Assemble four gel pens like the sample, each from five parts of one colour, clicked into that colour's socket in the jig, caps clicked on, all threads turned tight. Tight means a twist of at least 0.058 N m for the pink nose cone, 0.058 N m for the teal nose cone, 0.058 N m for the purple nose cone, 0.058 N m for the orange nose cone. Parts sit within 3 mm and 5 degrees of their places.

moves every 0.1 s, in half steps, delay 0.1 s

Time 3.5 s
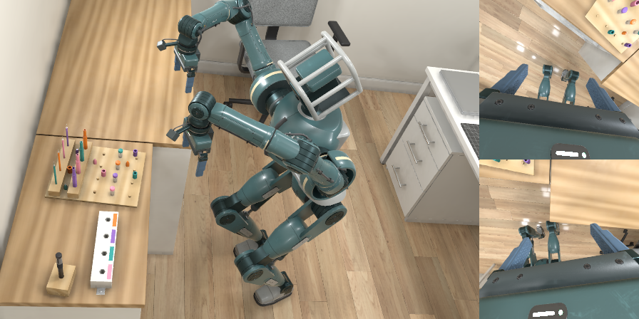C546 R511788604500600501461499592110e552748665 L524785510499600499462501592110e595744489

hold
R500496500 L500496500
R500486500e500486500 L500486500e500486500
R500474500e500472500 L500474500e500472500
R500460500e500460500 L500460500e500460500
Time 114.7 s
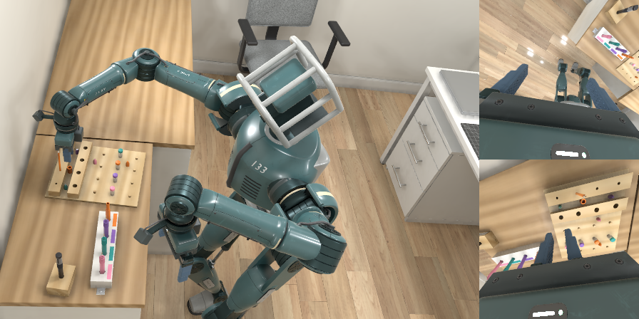C546 R429813525500600499500501600022e480758580 L514748403499600499458501591110e587711393

R455526558
R471524536
R487516517
hold
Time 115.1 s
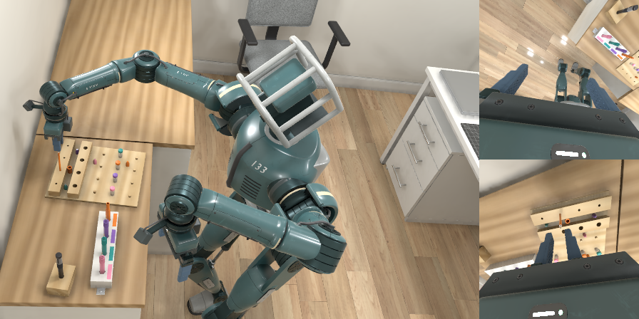C546 R420818538500600500501500600022e480760581 L514748403500600499458501591110e587710393

R500500500500502500500
hold
hold
hold
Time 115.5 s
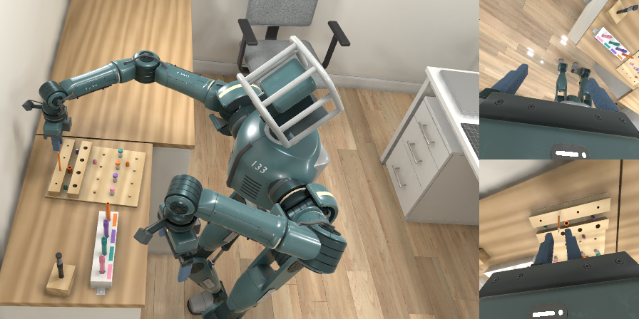C546 R419819539500600500501500600022e480761581 L514748403500600499458501591110e587710393

hold
hold
R501500498
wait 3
R500516500
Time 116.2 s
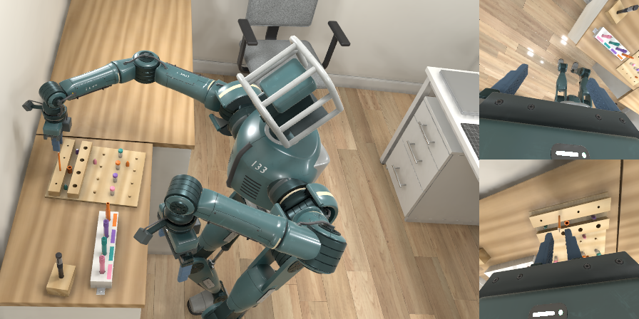C546 R419819538500600500501500600022e480761581 L514748403500600499458501591110e587710393

R499530502
R499538502
R500536500
R500526500
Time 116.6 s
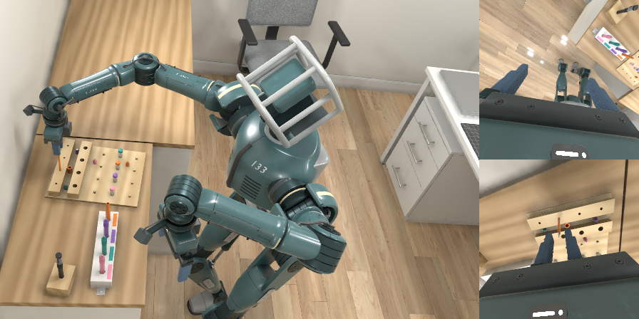C546 R419825539501600500501500600022e480763581 L514748403500600499458501591110e587710393

R500514500
hold
hold
R500500500500500500478
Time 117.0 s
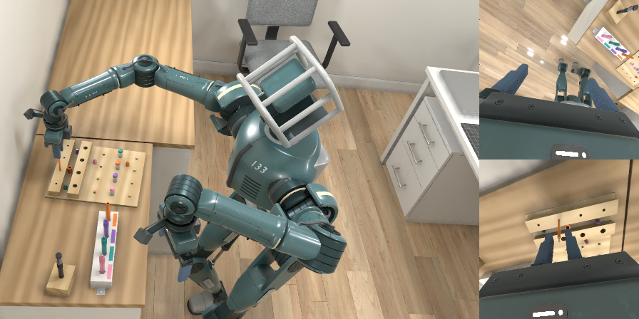C546 R419827539500600500501500600022e480764581 L514748403500600499458501591110e587710393

hold
hold
hold
hold
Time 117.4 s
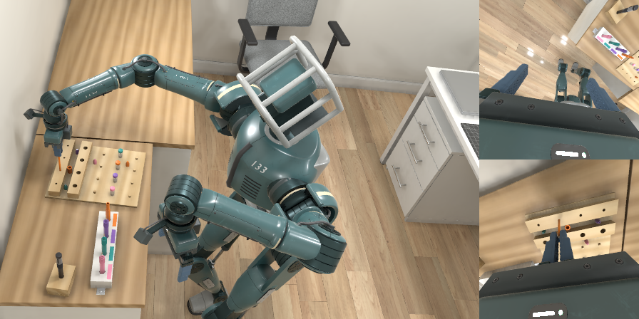C546 R419827539500600500501500600005e480764581 L514748403500600499458501591110e587710393

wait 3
R500490500
R500478500
R500462500
R503448497
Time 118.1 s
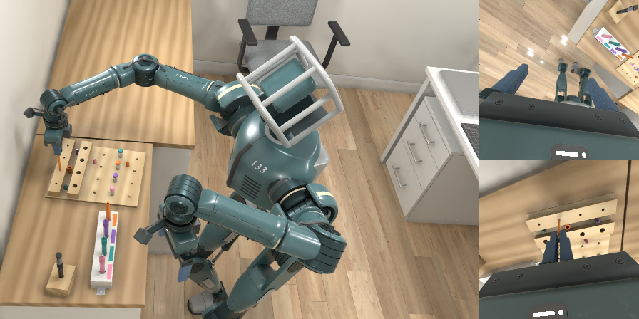C546 R419826539500600500501500600004e480763581 L514748403500600499458501591110e587710393

R517434484500498500500
R534426468
R551430450500498500500e505464505
R563436437500498500500
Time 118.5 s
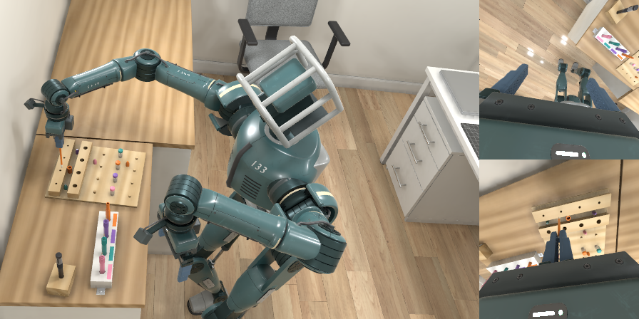C546 R423812535500600500501500600004e481759582 L514748403500600499458501591110e587710393

R571448431501496498500
R572454427
R575458425499496498500
R575462425500496500500
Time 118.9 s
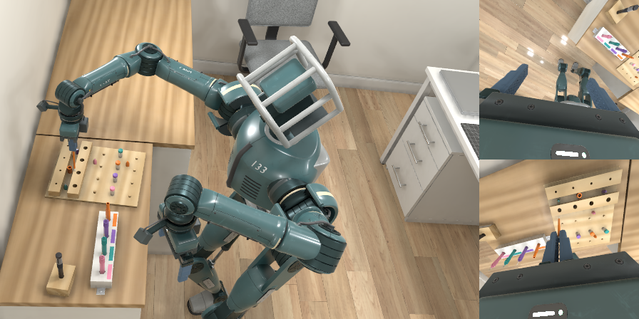C546 R437801521500600500498500600004e481753581 L514748403500600499458501591110e587711393

R577468424500496500500
R577472424501496498500
R577478424499496498500
R575484425e492480454
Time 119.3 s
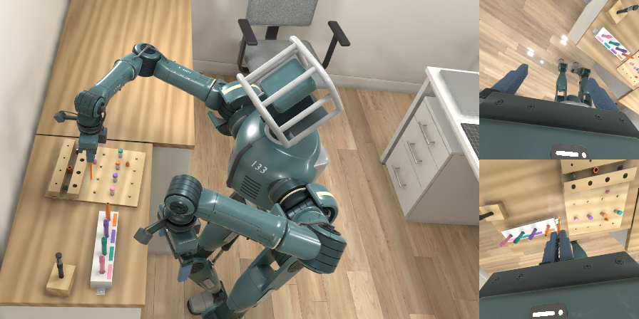C546 R453793505500600500496500600004e479749574 L514748403500600499458501591110e587711393

R557498443500498500500
R537508465500498500500
R517512484
R505504495
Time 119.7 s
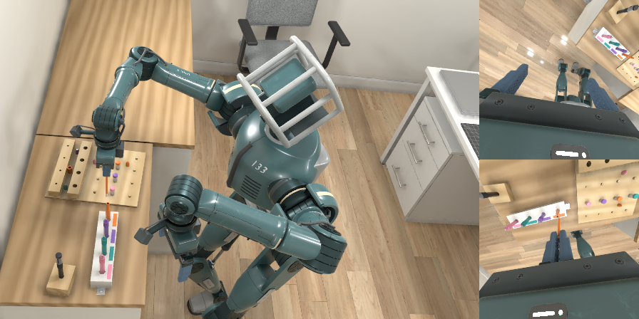C546 R465792493500600500494500600004e478747566 L514748403500600499458501591110e587710393

R500500500
hold
hold
hold
hold
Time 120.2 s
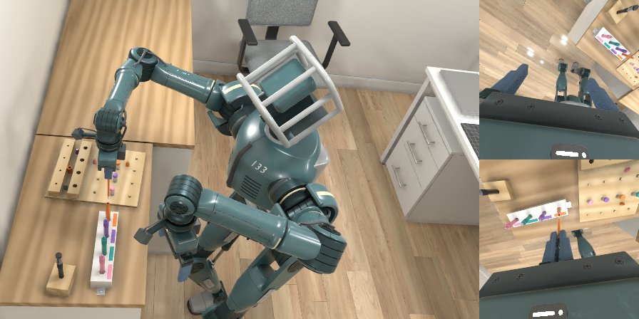C546 R466793493500600500494500600004e478747566 L514748403500600499458501591110e587710393

R498500501
hold
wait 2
R501512498
R501524498
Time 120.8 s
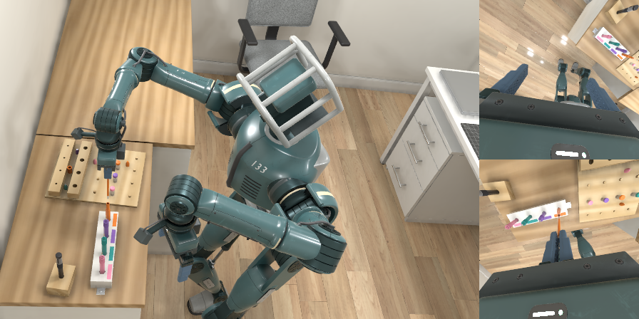C546 R466793493500600500494500600004e478747566 L514748403500600499458501591110e587710393

R500526500
R501518502
R502512501
R500510500
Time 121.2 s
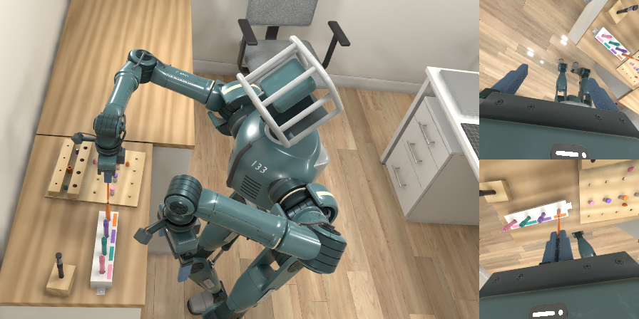C546 R466798493500600500494500600004e477749566 L514748403500600499458501591110e587710393

R498510499
R500510500
hold
hold
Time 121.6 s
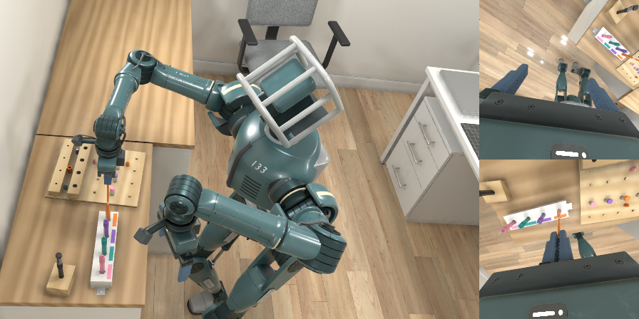C546 R466799493500600500494500600004e477750566 L514748403500600499458501591110e587710393

hold
R500530500
R500560500
R500580500
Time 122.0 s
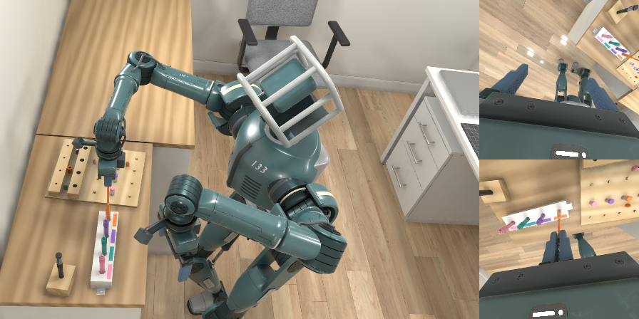C546 R466804493501600500494500600004e477751566 L514748403499600499458501591110e587710393

R500582500
R500580500
R500572500
R501548498500500500500
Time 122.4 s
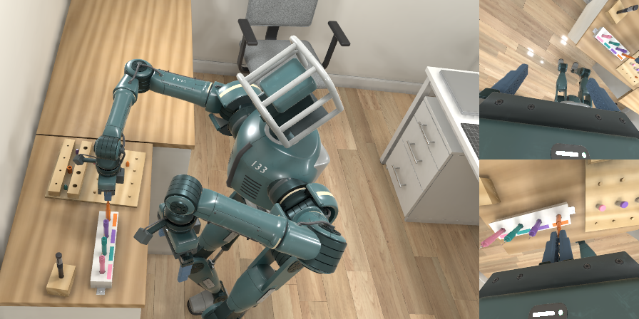C546 R466820493500600500494500600004e476759566 L514748403500600499458501591110e587710393

R501526498
R500508500
R500502500500500500518
hold
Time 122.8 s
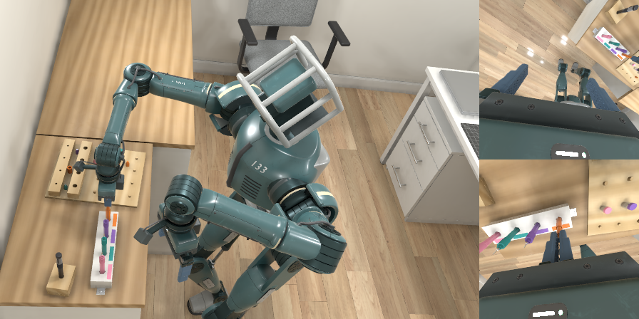C546 R466825493501600500494500600004e476762566 L514748403500600499458501591110e587710393

hold
hold
hold
hold
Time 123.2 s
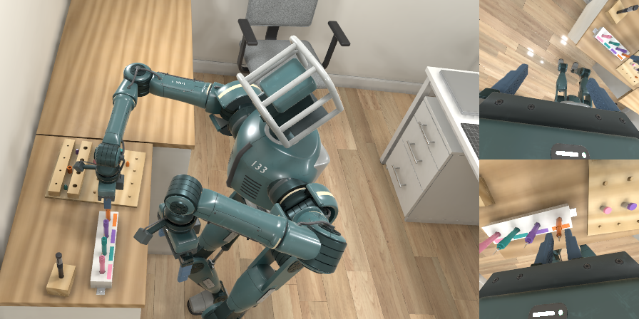C546 R466825493501600500494500600022e476762566 L514748403500600499458501591110e587710393

R500476500e499482502 Le502500501
R499456504500500500512
R489454516
R477472531
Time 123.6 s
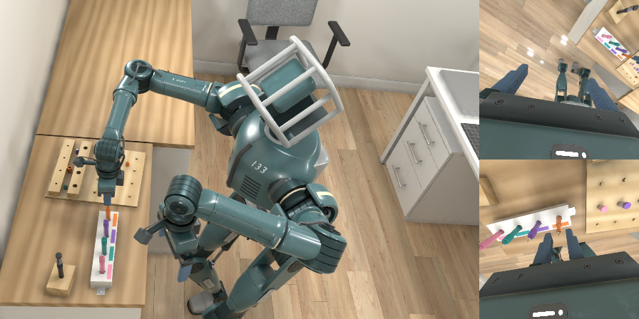C546 R466820493500600500494500600030e476759566 L514748403500600499458501591110e587710393

R459494551500502500500
R448512568500504500500
R443524578
R441530579500504500500
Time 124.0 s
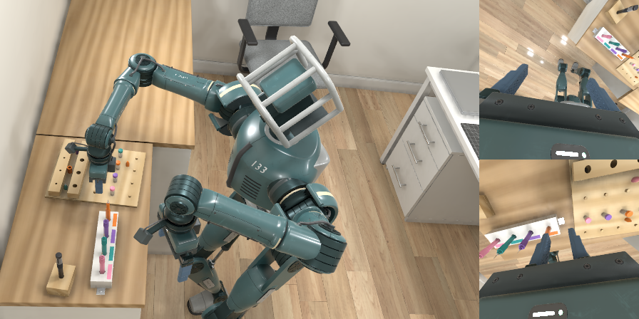C546 R457819505501600500495500600034e478759574 L514748403500600499458501591110e587710393

R441536577
R442538575500504500500
R444542576
R444542574
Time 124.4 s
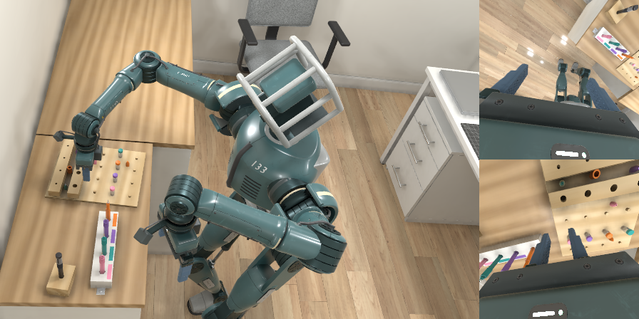C546 R444827521501600500498500600034e481762584 L514748403500600499458501591110e588710393

R445546572499504502500e509510519
R445548572
R450552569
R454552562502502501500
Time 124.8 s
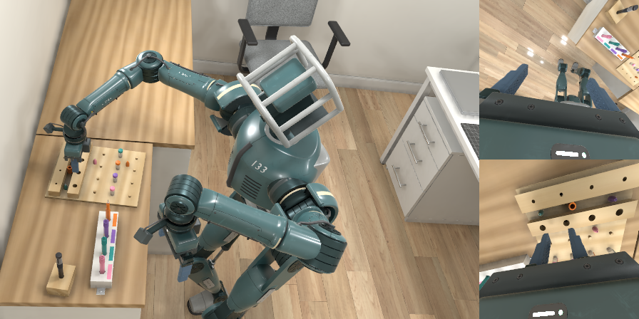C546 R433837536500600499500501600034e484765588 L514748403499600499458501591110e588710393

R467544543
R481534524
R493518510499502502500
R497506503
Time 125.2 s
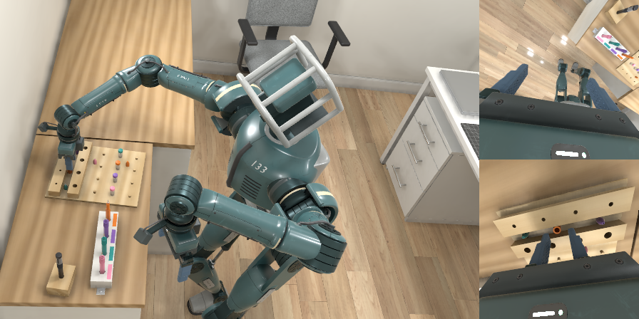C546 R427845544501600500501500600034e484769588 L514748403500600499458501591110e588710393

hold
hold
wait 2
R501498498
hold
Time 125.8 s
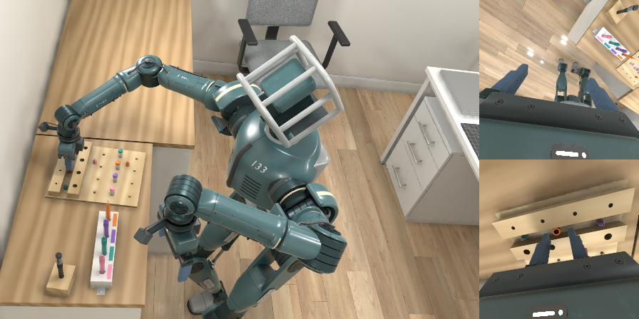C546 R427845544500600500501500600034e484769588 L514748403500600499458501591110e588710393

hold
hold
R501508496
R502514492
R502522494
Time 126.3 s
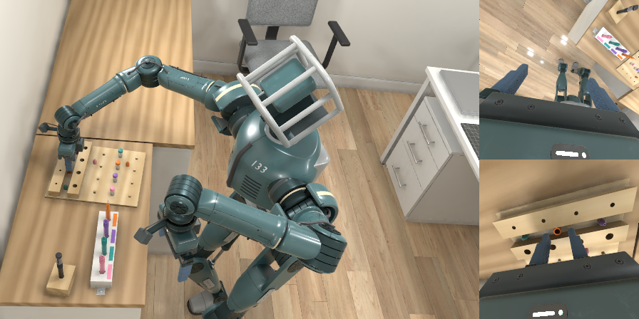C546 R427846544500600500501500600034e484770588 L514748403500600499458501591110e588710393

R501526498
R500522500
R500512500
R500506500
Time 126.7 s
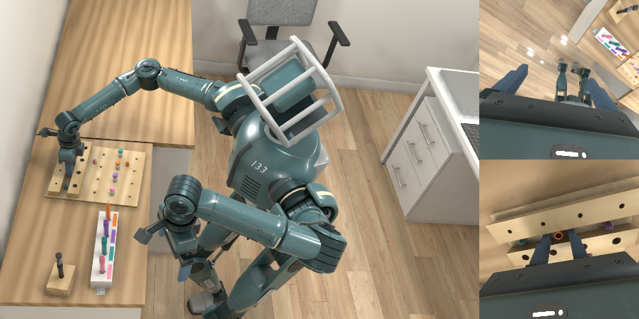C546 R427851543500600500501500600034e483772586 L514748403500600499458501591110e588710393

R500502500
hold
R500500500500500500466
R500500500
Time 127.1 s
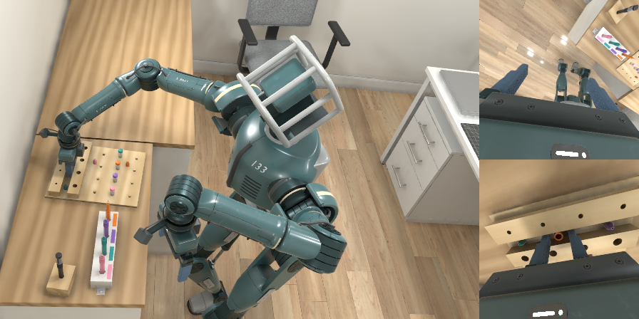C546 R427851543500600500501500600034e483772586 L514748403500600499458501591110e588710393

hold
hold
hold
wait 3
R500490500
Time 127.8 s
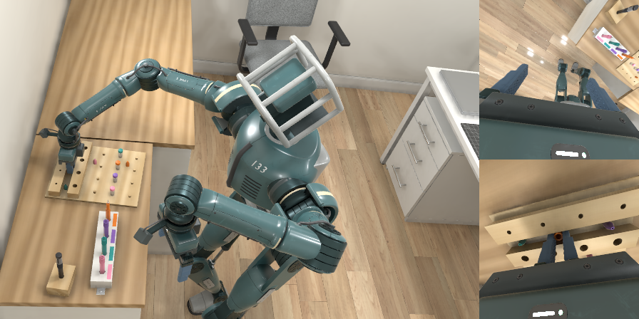C546 R427851543500600500501500600014e483772586 L514748403500600499458501591110e588710393

R500476500
R500460500
R503448497
R513436483
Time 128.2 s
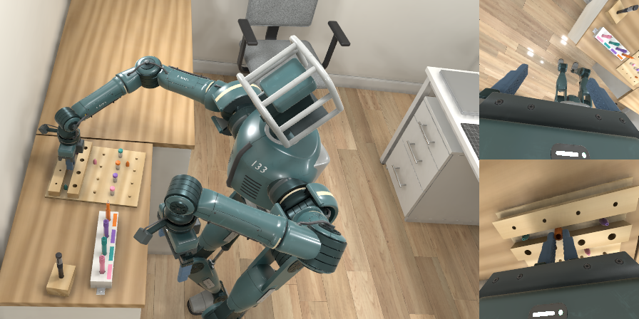C546 R427845543500600500501500600014e484770587 L514748403500600499458501591110e588710393

R527426464501498498500
R542428445501496498500
R555436430e495470495
R561446423500496500500
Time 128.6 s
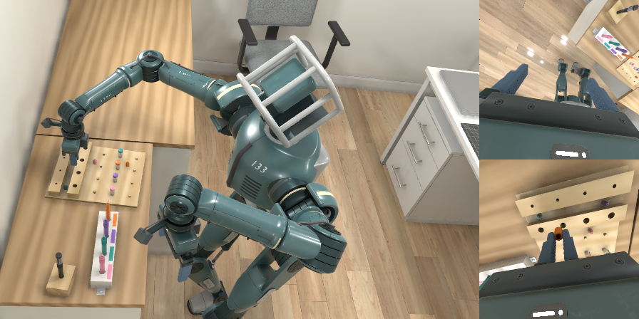C546 R434831535500600500500500600014e484765589 L514748403500600499458501591110e588710393

R564452420
R564456418500496500500
R564460418
R567466417501496498500
